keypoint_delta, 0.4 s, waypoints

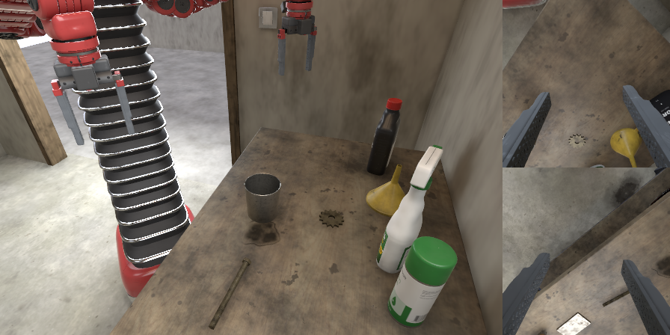R -287 269 514, 0 100 0, 91 0 42, 80. L 123 263 883, 0 100 0, 91 0 42, 80. Camera 1462, -1 57 82, 100 2 0

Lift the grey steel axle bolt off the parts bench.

R500499495545502519472498484 L497502487467500481533500513
